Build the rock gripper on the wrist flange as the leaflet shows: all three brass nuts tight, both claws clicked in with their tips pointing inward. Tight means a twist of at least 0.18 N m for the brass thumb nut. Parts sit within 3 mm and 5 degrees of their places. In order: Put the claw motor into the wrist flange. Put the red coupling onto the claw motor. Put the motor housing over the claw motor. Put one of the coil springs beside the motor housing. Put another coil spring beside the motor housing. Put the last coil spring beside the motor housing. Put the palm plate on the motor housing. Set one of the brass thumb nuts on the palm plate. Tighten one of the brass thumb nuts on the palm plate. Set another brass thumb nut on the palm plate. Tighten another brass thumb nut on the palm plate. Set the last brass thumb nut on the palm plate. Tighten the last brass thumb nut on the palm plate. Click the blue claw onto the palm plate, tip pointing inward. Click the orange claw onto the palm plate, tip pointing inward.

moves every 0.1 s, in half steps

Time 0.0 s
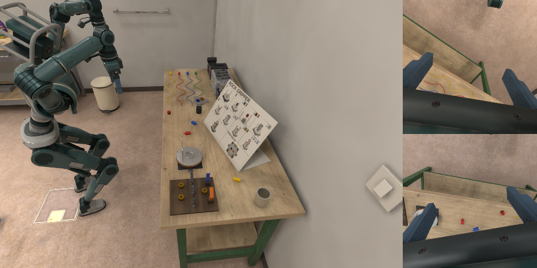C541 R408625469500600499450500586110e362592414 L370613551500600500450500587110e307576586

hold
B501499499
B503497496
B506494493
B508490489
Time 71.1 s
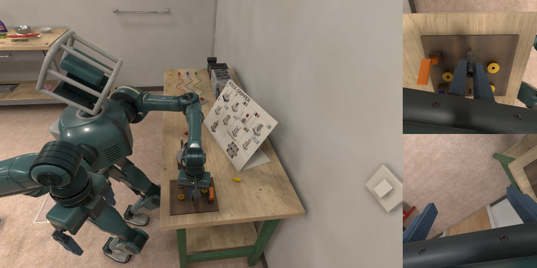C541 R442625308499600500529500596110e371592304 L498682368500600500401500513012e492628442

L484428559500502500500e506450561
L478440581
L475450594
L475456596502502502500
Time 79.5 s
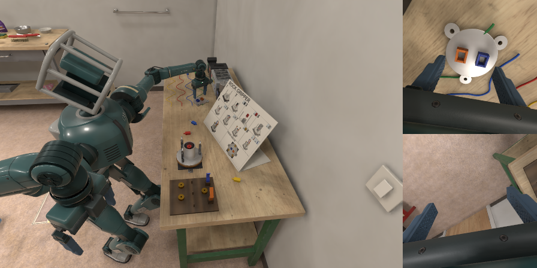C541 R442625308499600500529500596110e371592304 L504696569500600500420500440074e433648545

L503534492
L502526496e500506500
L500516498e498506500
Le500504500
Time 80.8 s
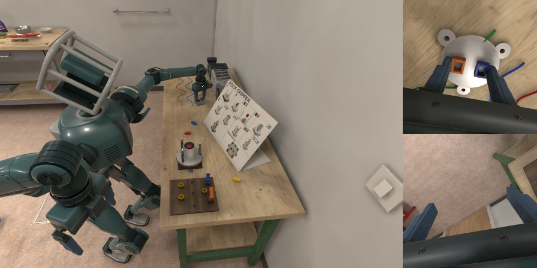C541 R442625308499600500529500596110e371592304 L505702568500600500420500441055e433649545

L500476496
L499450490500504500500
L497434464500516500500
L493432433500528500500
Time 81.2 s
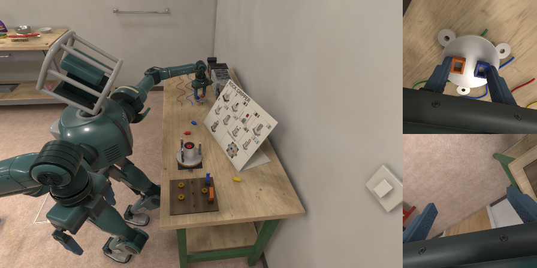C541 R442625308499600500529500596110e371592304 L504693565500600500417500444054e433649545

L491446407500540500500e484512501
L490464393500546500500
L490476387498550502500
L489478385498550502500
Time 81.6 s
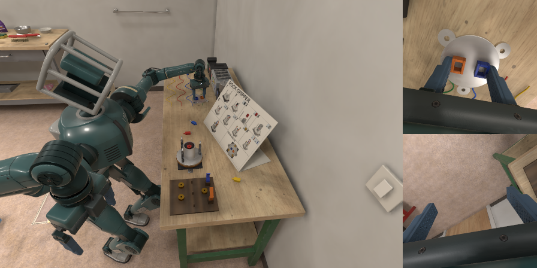C541 R442625308499600500529500596110e371592304 L503685545500600501404501472054e430650545

L487478383498552502500
L487478385498550502500
L489476383498550500500
L489478385498550500500
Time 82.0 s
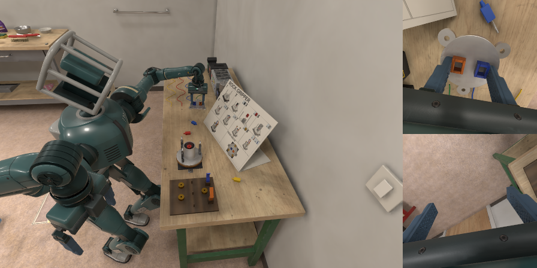C541 R442625308499600500529500596110e371592304 L500680521501600501400500508054e433648545

L489478385498552502500
L489478385500550502500
L489476385500550500500
L489476383498550500500
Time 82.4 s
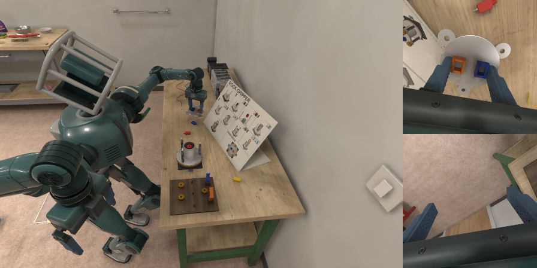C541 R442625308499600500529500596110e371592304 L498675497501600501410500543054e443645543

L488478387498550502500
L488478387498550502500e577462462
L489476385500552502500
L489474385500550500500
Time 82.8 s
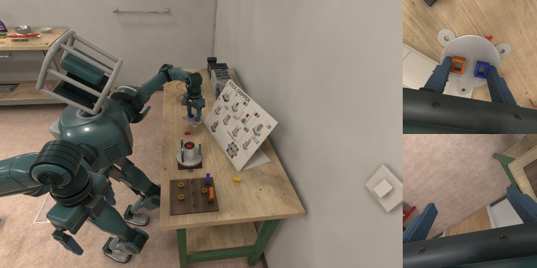C541 R442625308499600500529500596110e371592304 L495671474500600501431499572054e459637536

L489478385498550500500
L489478385498550500500e577456430
L488478387498550502500e574456419
L490476387498548500500e567454413
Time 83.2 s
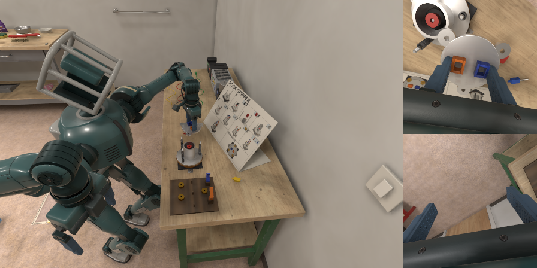C541 R442625308499600500529500596110e371592304 L493666450500600501461499592054e476628521

L492480397498544500500
L490484413500538500500
L494502443500526500500
L498518472498512500500
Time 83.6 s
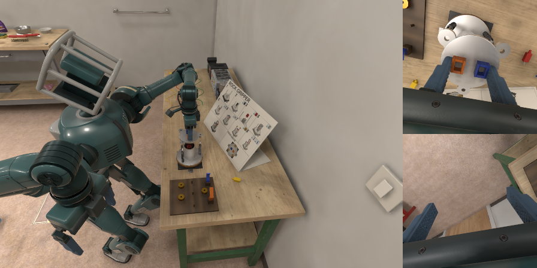C541 R442625308499600500529500596110e371592304 L491664433500600501487499599054e486623506

L499524490498504500500
L500518498
hold
hold
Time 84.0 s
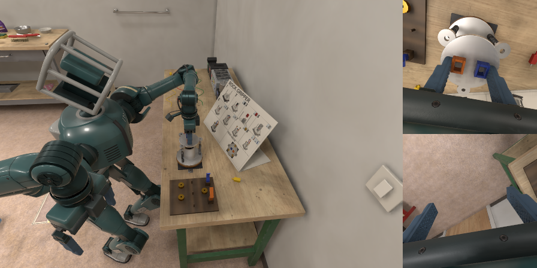C541 R442625308499600500529500596110e371592304 L491668431500600501489500599054e487624505

hold
L500500500
L500502502
L502504502
L502508502
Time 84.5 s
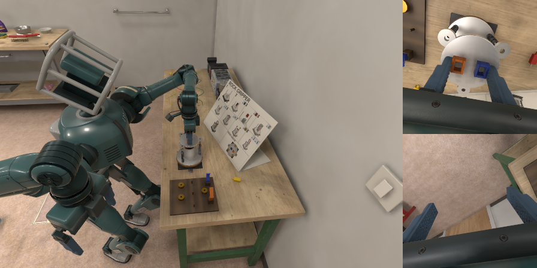C541 R442625308499600500529500596110e371592304 L491668432500600500489500599054e487625506

L500510500
L498512500
L500512500
L500512500
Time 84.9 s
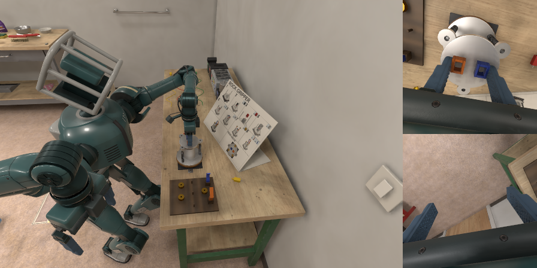C541 R442625308499600500529500596110e371592304 L491671432500600501489500599054e487626506

L500510500
L500510500
L500510500
L500512500
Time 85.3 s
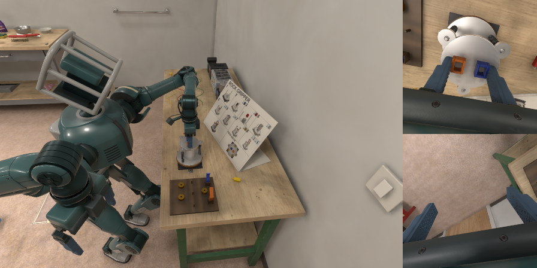C541 R442625308499600500529500596110e371592304 L491673432500600500489500599054e487627506

L500512500
L500512500
L500508500
hold
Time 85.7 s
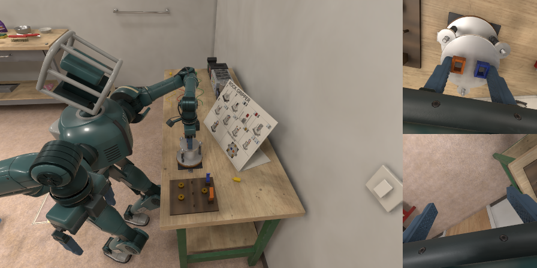C541 R442625308500600500529500596110e371592304 L491675432501600500489500599054e487628506

hold
L500500500500500500500
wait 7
L500498500500500500510
L500500500
hold
hold
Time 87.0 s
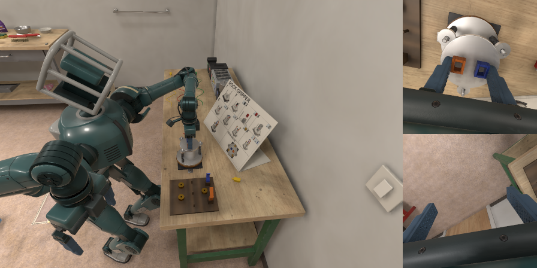C541 R442625308499600500529500596110e371592304 L491675432501600500489500599054e487628506

hold
hold
hold
L498488498
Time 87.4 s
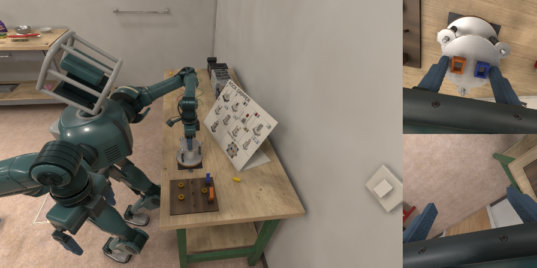C541 R442625308499600500529500596110e371592304 L491675432501600500489500599064e487628506

L498470494500500502474
L494464467500496502500
L487476431502494500500
L483488404500490500500
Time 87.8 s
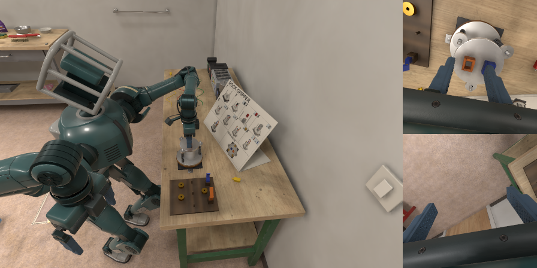C541 R442625308499600500529500596110e371592304 L490670425500600501487499599042e490624499

L480496394500490500500e528476396
L480504392500488500500e520478393
L480510394500490498500e514484393
L483526400498490500500e509498402
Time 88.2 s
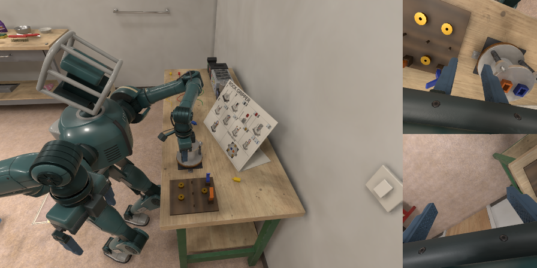C541 R442625308499600500529500596110e371592304 L486670403500600501479499598038e495620477

L484550413498492500500
L490572441498494500500
L494584469
L499580492
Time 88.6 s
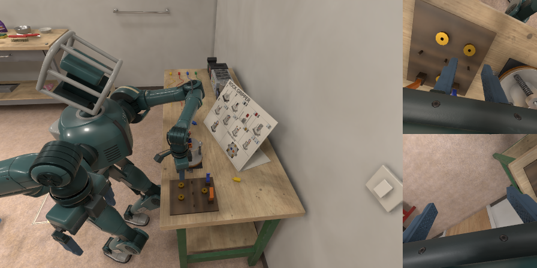C541 R442625308499600500529500596110e371592304 L484683389500600501474499597038e496625463

L500566500
L500546502
L500530502
L500516502
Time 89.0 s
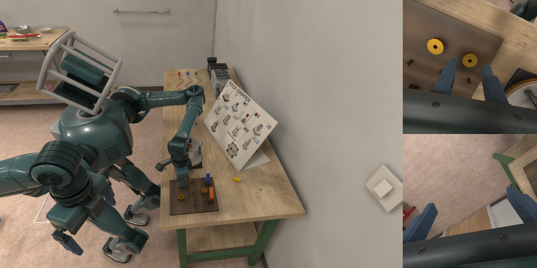C541 R442625308499600500529500596110e371592304 L484693389500600500475500597038e498631463

L500508500
hold
hold
L500502500
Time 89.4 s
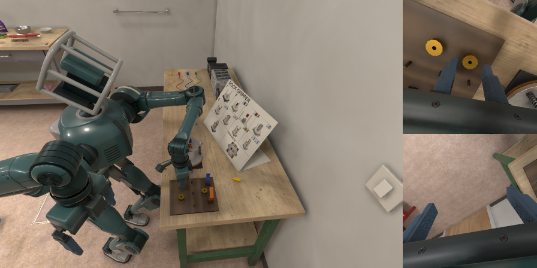C541 R442625308499600500529500596110e371592304 L484694389500600500475500597038e498631463

L500512502
L500524502
L502526500
L500520500
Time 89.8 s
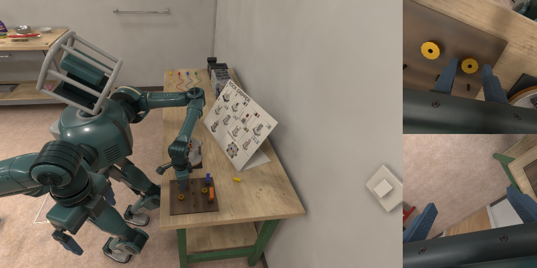C541 R442625308499600500529500596110e371592304 L484698390500600500475500597038e498633463

L500512500
hold
hold
L500500500
L500500500500500500476
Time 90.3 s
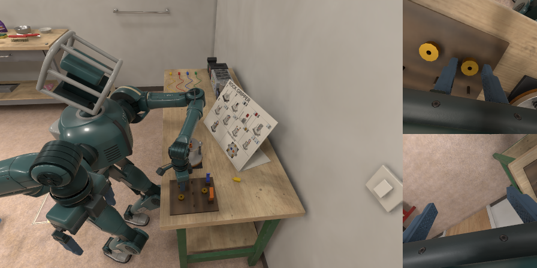C541 R442625308499600500529500596110e371592304 L484700390500600500475500597038e498634463

hold
hold
hold
L500496500
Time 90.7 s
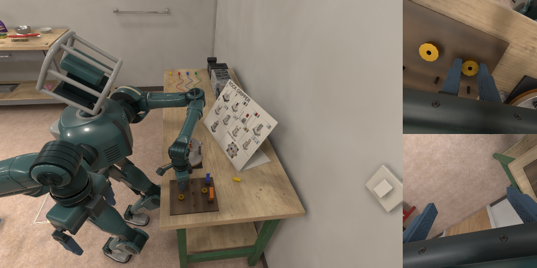C541 R442625308499600500529500596110e371592304 L484700390500600500475500597025e498634463

L500476500
L500448500
L500418500e492454503
L500396504e487442507
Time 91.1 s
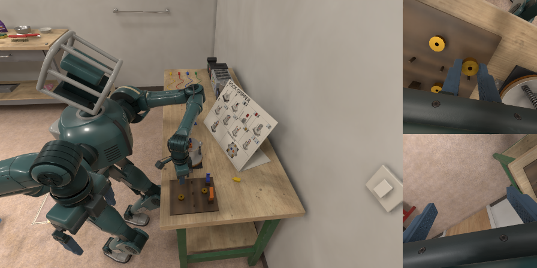C541 R442625308499600500529500596110e371592304 L484687390500600500475500597025e497629463

L499390520502496500500
L499398542502494500500
L499418570500490500500
L497446594500488500500
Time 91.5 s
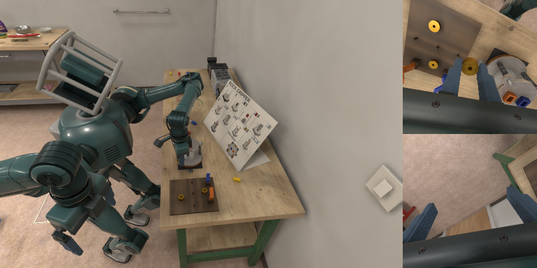C541 R442625308499600500529500596110e371592304 L483668401501600500470500595025e495619472

L496468608500486500500
L496482612502486502500
L495488616502484502500e467506614
L496490614502484500500e460510611
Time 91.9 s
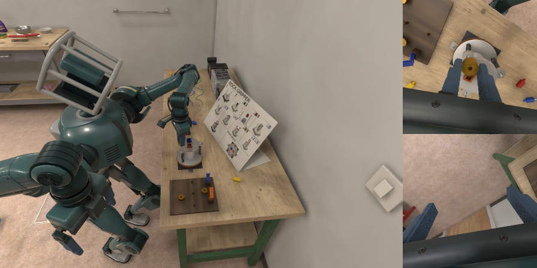C541 R442625308499600500529500596110e371592304 L482664424500600500460500592025e490619495

L496490604502486500500e456516605
L497496588502490502500e460522583
L500508558502492500500e472520556
L500522532e484514531
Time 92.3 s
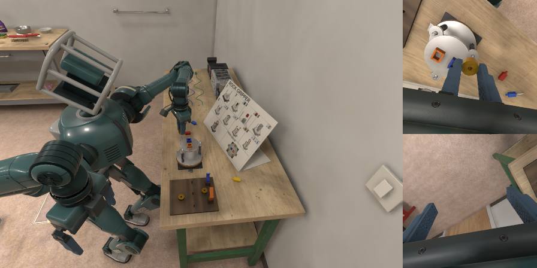C541 R442625308500600500529500596110e371592304 L482664440501600500453500588025e482623512

L499526512e495512514
L500520502
L500510500
hold
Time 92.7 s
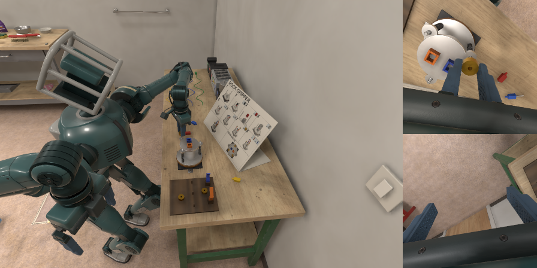C541 R442625308499600500529500596110e371592304 L482667440500600501453499588025e481625514

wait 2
L500502500
hold
L500506500
L500508500
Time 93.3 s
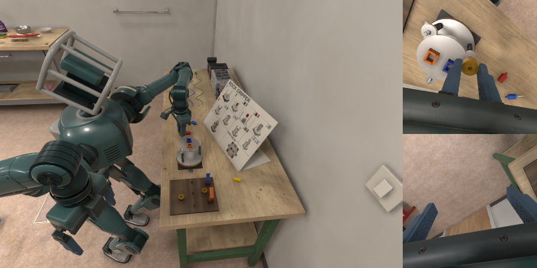C541 R442625308499600500529500596110e371592304 L482668440501600501453499588025e481625514

L500510500
L500510500
L500510500
L500510500
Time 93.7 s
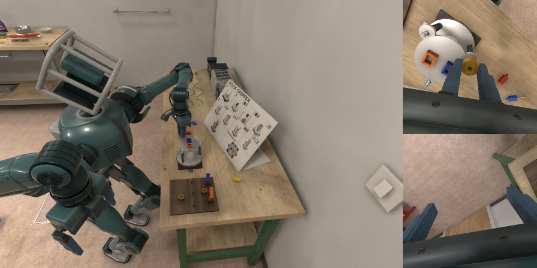C541 R442625308499600500529500596110e371592304 L482670440500600501453499588025e481626514

L500512500
L500512500
L500508500
hold
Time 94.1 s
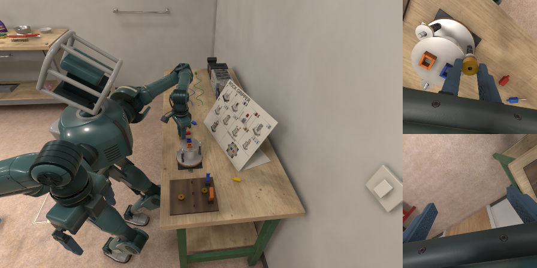C541 R442625308499600500529500596110e371592304 L482672441501600501453499588025e481627515

hold
L500502498498550502500
L500502498498600502500e502510500
L498502498498624502500
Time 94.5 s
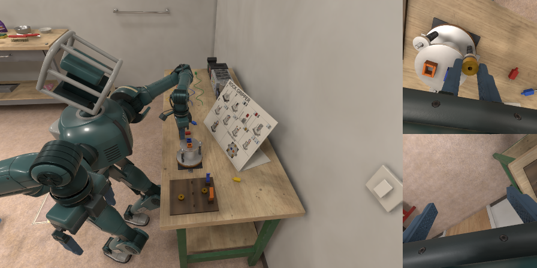C541 R442625308499600500529500596110e371592304 L482672441500600500485500599025e482628515

L498502500500626500500
L498502500500626500500e506516498
L498502500500626502500
L500502500500626502500e504510498
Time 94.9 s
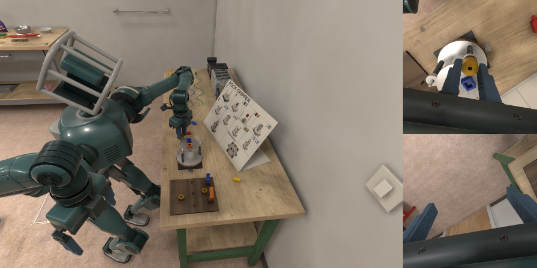C541 R442625308499600500529500596110e371592304 L482672440501600501568499574025e483631514

L500502500500618502500
L500502500498576502500
L500502500500532502500
L500502502500506500500
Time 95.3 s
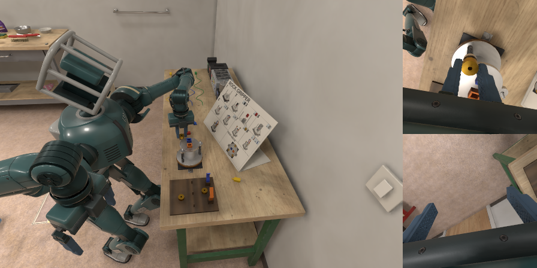C541 R442625308499600500529500596110e371592304 L482672440500600500597500526025e483633514

hold
hold
L500500500500500500500
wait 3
L500500500500448500510
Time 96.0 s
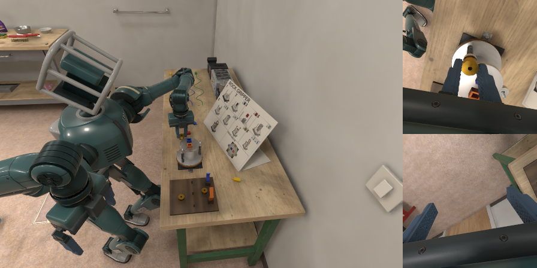C541 R442625308499600500529500596110e371592304 L482672440500600500597500525025e483633514

L500502502500398500507
L500502502500376500500e494488504
L500500500500376500500
L500498500500376500500e494482500
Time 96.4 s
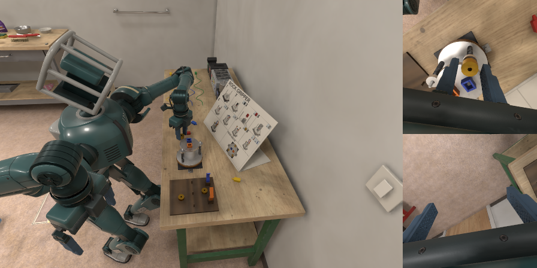C541 R442625308499600500529500596110e371592304 L482673440500600500551500586035e483631514

L500500500500376500500
L500500500500374500500
L500500500502374500500e496486502
L502500500502376500500
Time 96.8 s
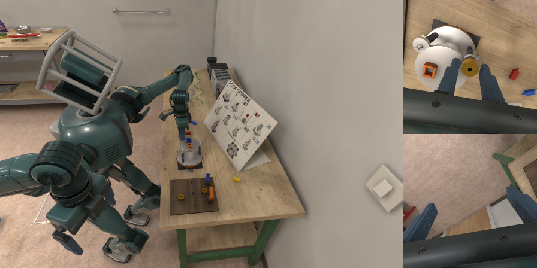C541 R442625308499600500529500596110e371592304 L482673441500600501465499594032e482628515

L500500500500376498500
L500500500500376498500e494484504
L500500500500374500500
L500500500500374500500
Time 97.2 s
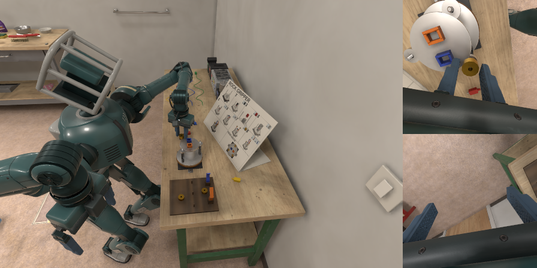C541 R442625308499600500529500596110e371592304 L482673441500600501405500531032e480625515

L500500500500376500500e494488502
L500500500500376500500
L500500500500376498500e492482499
L500500500502376498500
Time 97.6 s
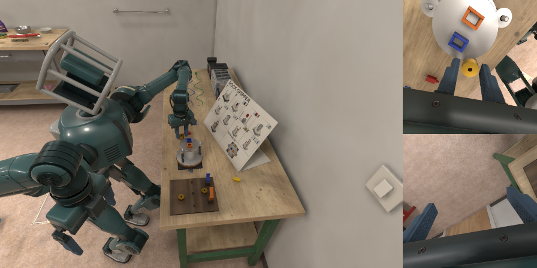C541 R442625308499600500529500596110e371592304 L482673440500600500416500446032e479622515

L500498500502376500500
L500500500500376500500e494486500
L500500500500376500500
L500500500500376500500
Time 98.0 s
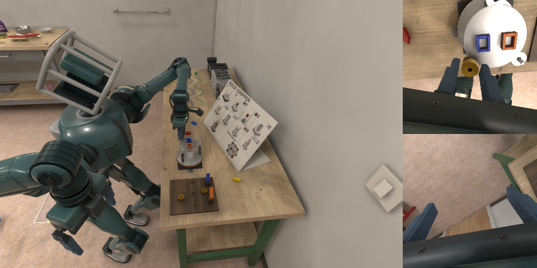C541 R442625308499600500529500596110e371592304 L482673441500600500490500400032e478619515

L500500500500376500500e490480499
L500500500500376498500
L500500500502392498482
L500500500500476500500
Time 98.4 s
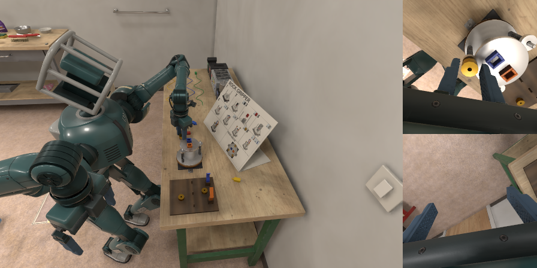C541 R442625308499600500529500596110e371592304 L482673441501600501568500426032e476616515

L500500500500564502500
L500500498500616502500e508514503
L500500500500626500500
L500500500500624500500
